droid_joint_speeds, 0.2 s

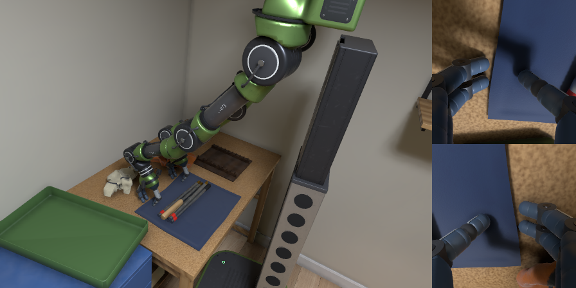R joints -17 23 40 16 -101 23, 458 -71 18, -2 0 -100, 99 -13 -2, 31, tips 0 -25 145, 12 24 146, -12 23 146. L joints -11 29 30 2 -100 3, 489 139 18, -2 0 -100, -99 14 2, 32, tips 0 25 145, 12 -24 147, -12 -24 147. Torso joints 816. Base. Camera -34 956 939, 25 -81 -52, -92 -37 13

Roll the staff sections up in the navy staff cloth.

[-0.01, -0.03, 0.05, 0.01, -0.01, 0.02, 0.81, 0.000, 0.023, 0.001, 0.000, -0.017, 0.000, 0.000, -0.019, 0.000, 0.00, -0.05, 0.08, 0.00, -0.04, 0.00, 0.82, 0.000, -0.023, -0.002, 0.000, 0.028, -0.003, 0.000, 0.035, -0.001, -0.001, 0.000, 0.000, 0.00]
